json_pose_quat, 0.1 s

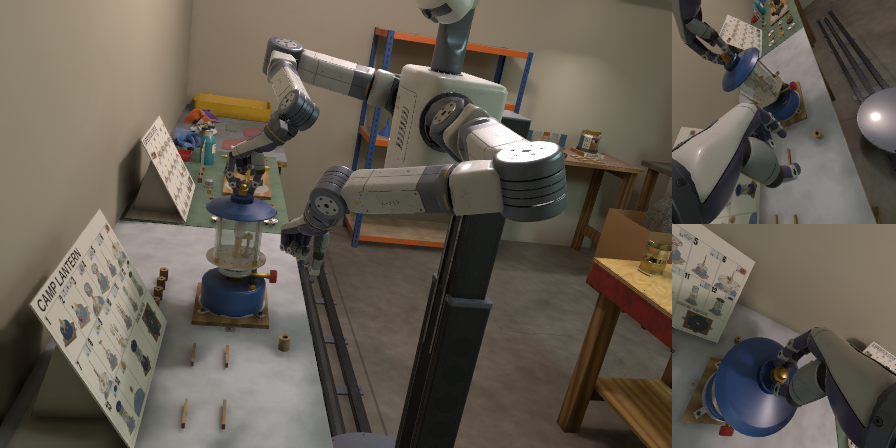R 477 3 1132, 0 0 -100, 97 -23 0, 18, tips 14 28 124, 24 61 125, 6 61 126, -10 43 56, -22 42 51. L 344 277 1062, 0 0 -100, -27 96 0, 27, tips 15 -18 125, 15 -76 125, 6 -43 74, -10 -40 66, -21 -39 60. Base. Camera 506 1325 1538, -18 -93 -33, -98 14 15
{"right": {"position": [0.477, 0.003, 1.132], "rotation": [0.000, -0.786, -0.619, 0.001], "gripper": 0.018, "thumb": [0.014, 0.028, 0.124], "index": [0.024, 0.061, 0.125], "middle": [0.006, 0.061, 0.126], "ring": [-0.010, 0.043, 0.056], "little": [-0.022, 0.042, 0.051]}, "left": {"position": [0.344, 0.277, 1.062], "rotation": [0.002, -0.134, 0.991, -0.001], "gripper": 0.027, "thumb": [0.015, -0.018, 0.125], "index": [0.015, -0.076, 0.125], "middle": [0.006, -0.043, 0.074], "ring": [-0.010, -0.040, 0.066], "little": [-0.021, -0.039, 0.060]}, "base": [0.000, 0.000, 0.000]}

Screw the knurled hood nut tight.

{"right": {"position": [0.477, 0.004, 1.132], "rotation": [0.000, -0.709, -0.706, 0.001], "gripper": 0.026, "thumb": [0.014, 0.023, 0.124], "index": [0.024, 0.066, 0.125], "middle": [0.006, 0.067, 0.126], "ring": [-0.010, 0.042, 0.056]}, "left": {"position": [0.344, 0.278, 1.062], "thumb": [0.015, -0.019, 0.125], "ring": [-0.010, -0.040, 0.067]}}
